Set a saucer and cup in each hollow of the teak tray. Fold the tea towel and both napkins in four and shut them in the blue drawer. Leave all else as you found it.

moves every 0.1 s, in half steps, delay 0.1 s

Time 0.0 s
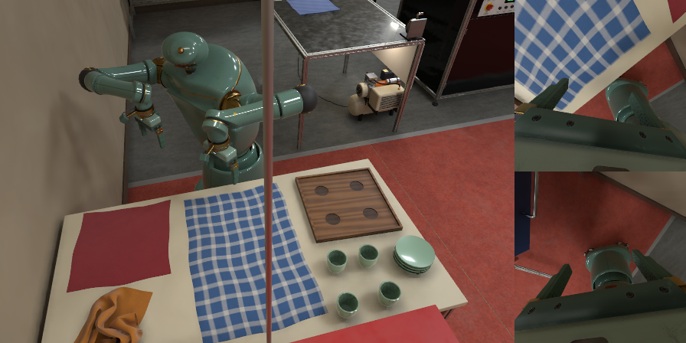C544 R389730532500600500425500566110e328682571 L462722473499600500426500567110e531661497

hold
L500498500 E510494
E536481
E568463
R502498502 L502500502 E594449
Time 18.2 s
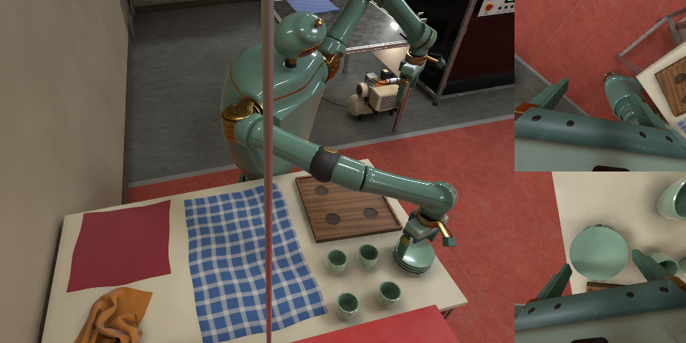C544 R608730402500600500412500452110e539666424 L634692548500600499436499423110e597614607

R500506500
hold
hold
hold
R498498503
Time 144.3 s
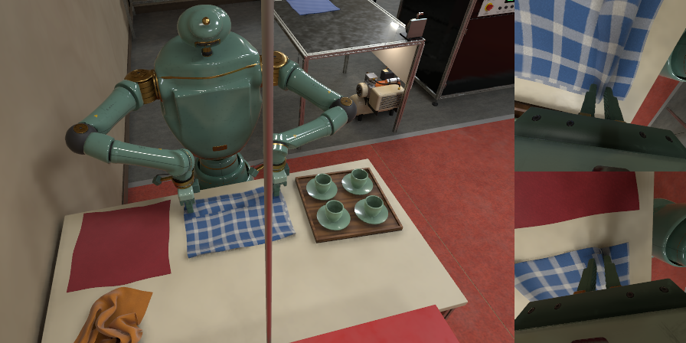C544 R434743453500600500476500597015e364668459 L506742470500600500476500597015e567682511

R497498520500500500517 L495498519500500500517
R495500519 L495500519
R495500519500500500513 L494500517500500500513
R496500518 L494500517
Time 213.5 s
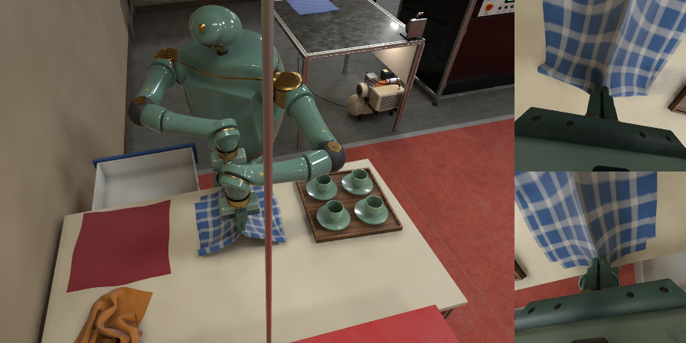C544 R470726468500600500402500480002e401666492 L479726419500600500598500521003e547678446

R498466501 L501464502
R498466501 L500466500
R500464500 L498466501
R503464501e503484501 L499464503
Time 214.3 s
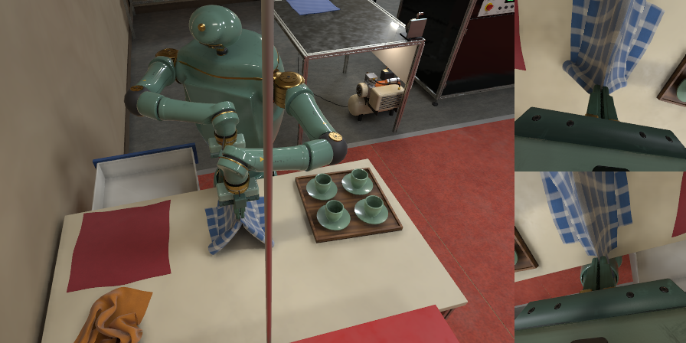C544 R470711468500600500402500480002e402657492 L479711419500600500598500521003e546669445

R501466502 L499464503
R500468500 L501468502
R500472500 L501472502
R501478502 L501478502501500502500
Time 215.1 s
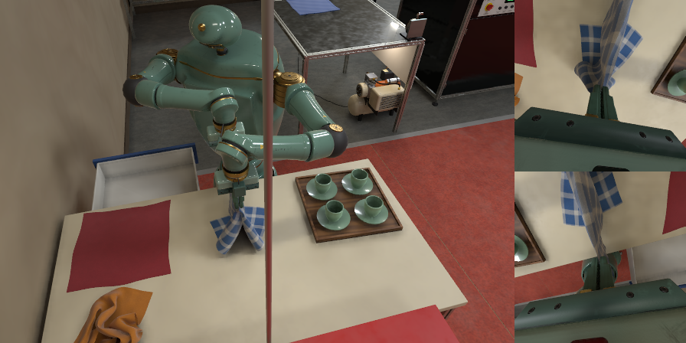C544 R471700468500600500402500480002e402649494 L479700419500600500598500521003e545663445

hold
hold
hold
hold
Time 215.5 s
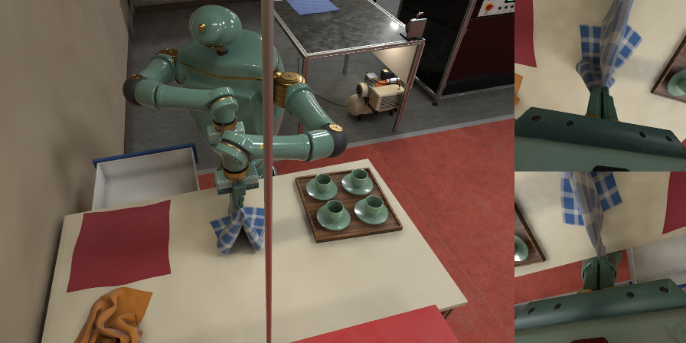C544 R471700468500600500402500480002e402649494 L479700419500600500598500521003e545663445

hold
hold
hold
hold
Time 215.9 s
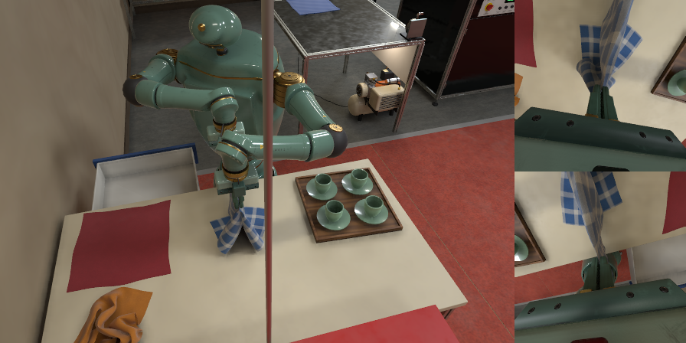C544 R471700468500600500402500480002e402649494 L479701419500600500598500521003e545663445

hold
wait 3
L502510499
L503522497
L502532493
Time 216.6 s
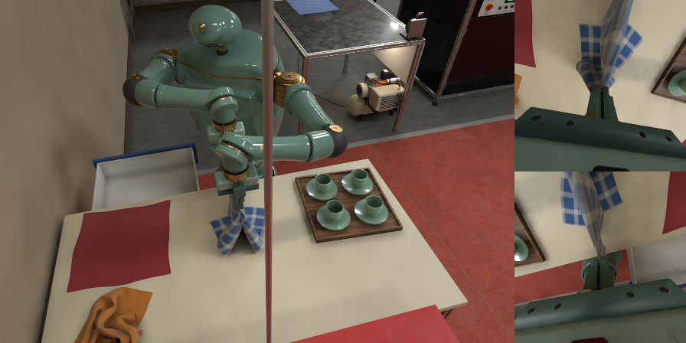C544 R470700468500600500402500480002e402649494 L479702419500600500598500521003e545663445

L501538491
L503542490
L504544488497500499500
L504546488
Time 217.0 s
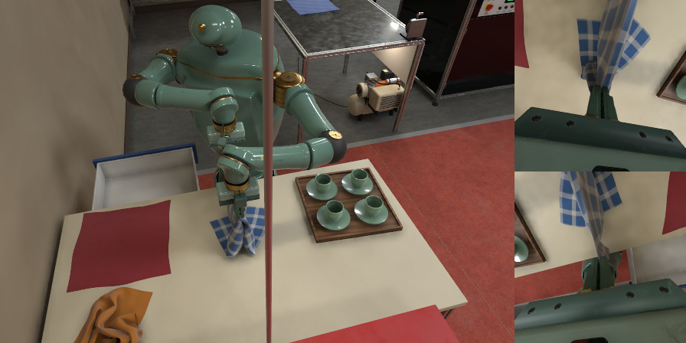C544 R470700468500600500402500480002e402649494 L479711417499600501598500521003e546668445

L504544488
L504544488
L504544488
L504542488
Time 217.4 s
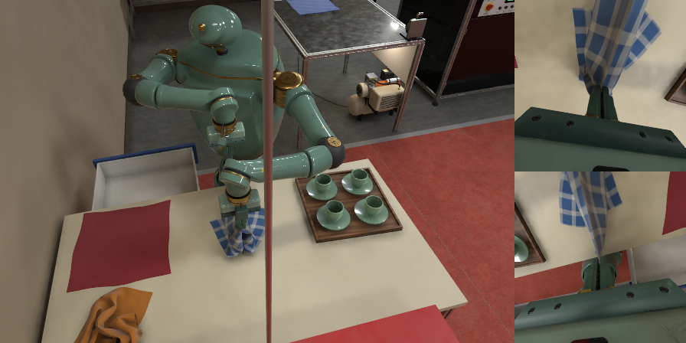C544 R470701468500600499402500480003e402649494 L479720415500600501598500521003e546674445

L505538490
L504530492
L502520493
hold
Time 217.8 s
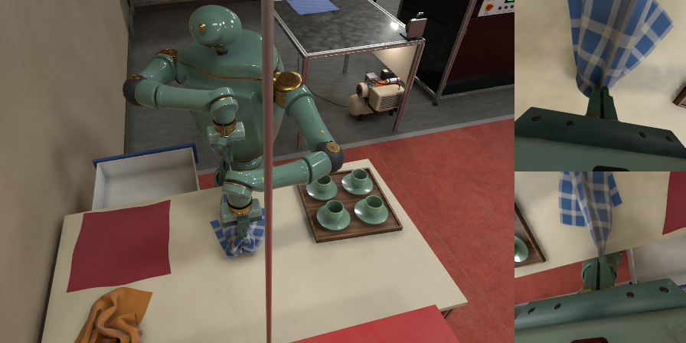C544 R470701468500600499402500480002e402649494 L480728413500600501598500521003e545679446

L501502497
hold
hold
L501498502500500500500
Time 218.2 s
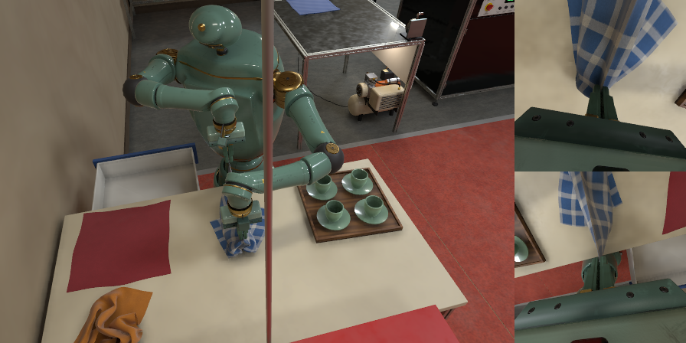C544 R470701468500600500402500480002e402649494 L480728413500600500598500521003e545680446

hold
hold
hold
hold
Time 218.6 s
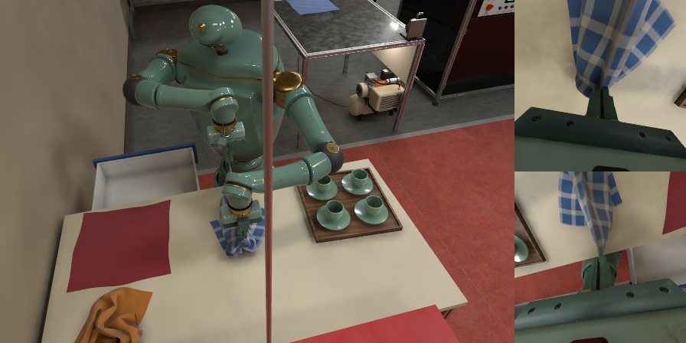C544 R470701468500600500402500480002e402649494 L480728413500600501598500521003e545680446

L500500500498500501540
L500500500498500501540
L500498500500500500533
hold
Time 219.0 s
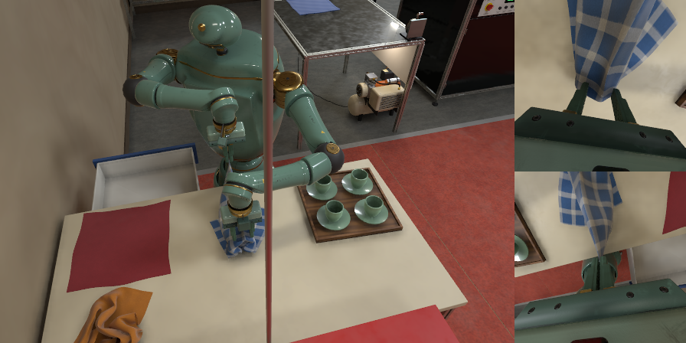C544 R471700468500600500402500480002e402649494 L480729413499600500598501521050e546680446

hold
hold
hold
hold
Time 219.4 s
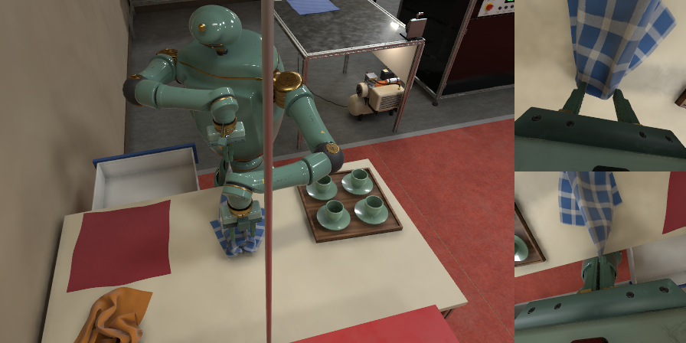C544 R470700468500600500402500480002e402649494 L480728413499600500598500521050e545680446

hold
hold
L501496502
L504486499
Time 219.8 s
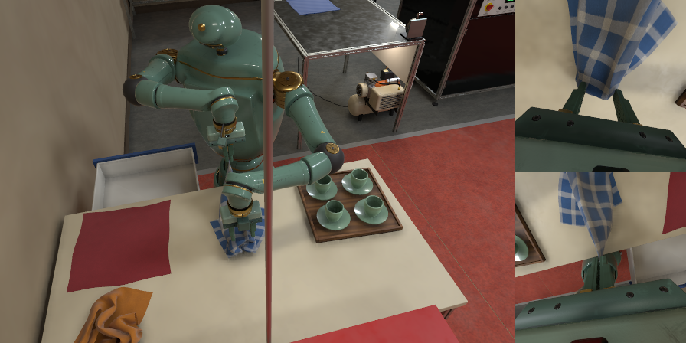C544 R470700468500600500402500480002e402649494 L480728413499600500598500521050e545680446

L506472498
L510454498
L513446500500498500500
L516448498500492500500
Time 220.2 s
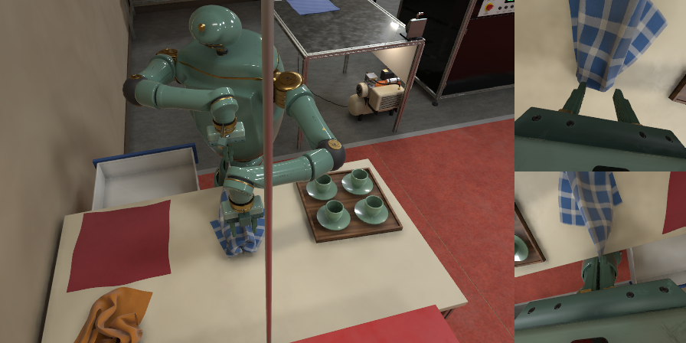C544 R470700468500600500402500480002e402649494 L482721413499600500598501521050e546677446

L521458499500484500500
L526466501500476500500
L527472503500472500500
L528474500499470498500
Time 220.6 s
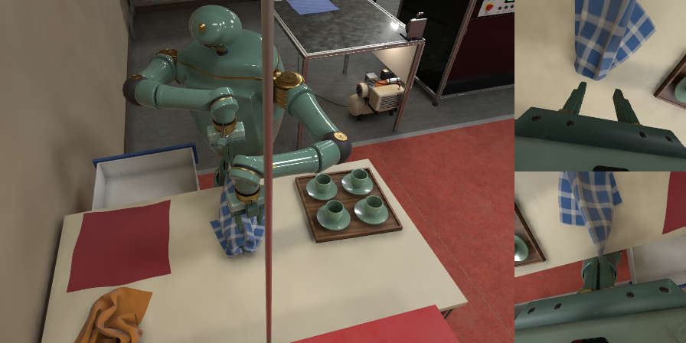C544 R470700468500600500402500480002e402649494 L486714412499600500595501532050e550671447

L528474500499470498500
L530474502500468500500
L529476502500470500500
L526478501502472499500
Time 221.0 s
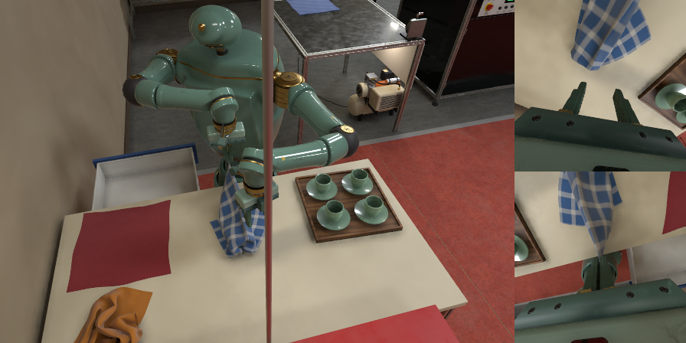C544 R470700468500600500402500480002e402649494 L492708412500600499585501553050e555667449

L524480502502476499500
L520482501500480500500
L513488502500486500500
hold
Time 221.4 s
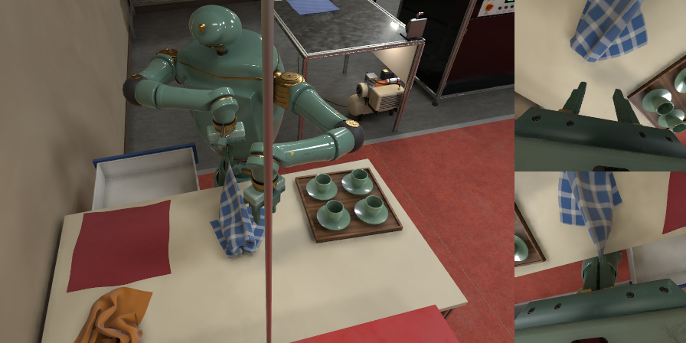C544 R471700468500600500402500480002e402649494 L497704412500600499573501568050e558664451

L503498501
hold
hold
hold
R498498501
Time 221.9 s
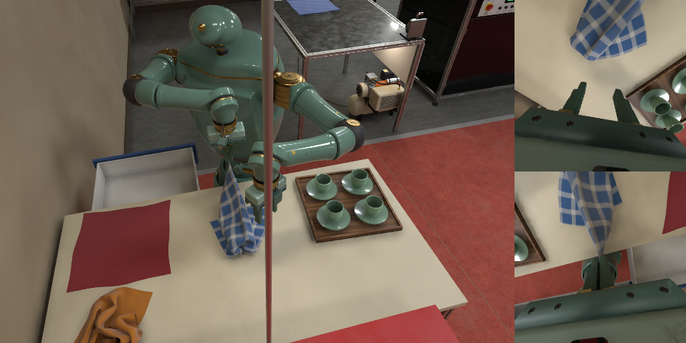C544 R471700468500600500402500480002e402649494 L498704412500600500572500569050e559663451

R496500501 B500500502
R494500502 B500500504
R494498502500502500500 B500500505
R492498501 L500498500 B500500506
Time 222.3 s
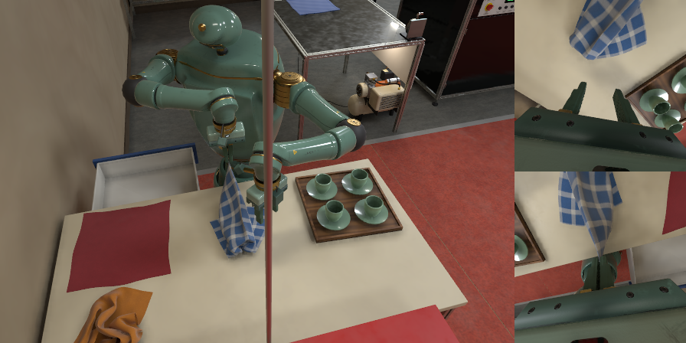C544 R470701468500600500402500479002e402649493 L499704412500600500572500570050e559663451

R490500501500504500500 B500499508
R488500502500504500500 B500499509
R486498503500504500500 B500500510
R484498501500504500500 B500500512
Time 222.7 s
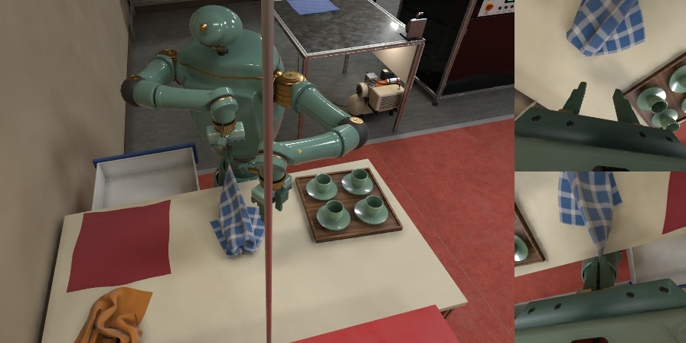C544 R470701468500600500402500480002e401649492 L502704413500600500570500571050e561663453

R484498501500506500500 B500499513
R480498502500506500500 B500499514
R478500503500506500500 B500500515
R478500502500506500500 B500500517
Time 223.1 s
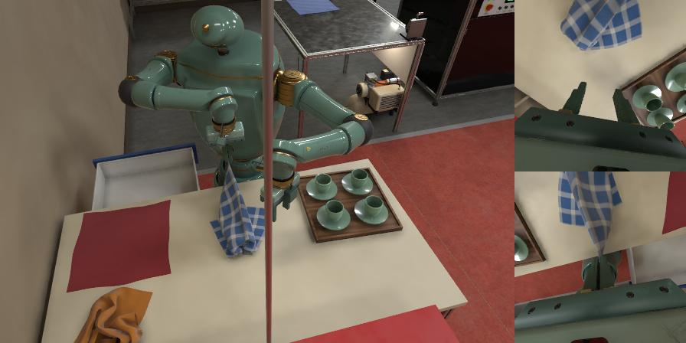C544 R470700468500600500402500480002e400648490 L508703414500600500567500574050e566663457

R480500502501508502500 B500499518
R476498502501508502500 B500499518
R474498504500508500500 B500499519
R474498504500508500500 B500499520
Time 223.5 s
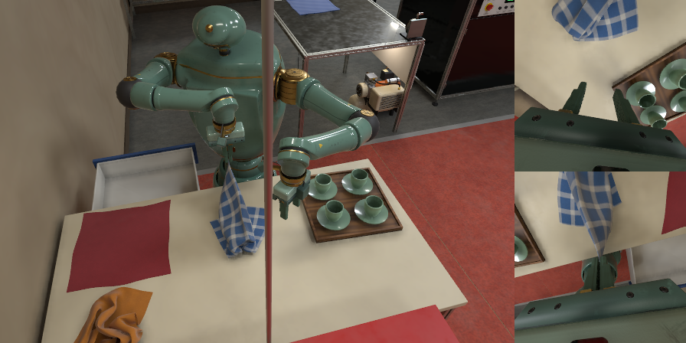C544 R470700468500600500402500480002e400647487 L516703416500600500563500578050e571663462

R472500502500508500500 B500499521
R470498502500508500500 B500500522
R470498504500510500500 B500500523
R470500503500510500500e470502505 B500499523
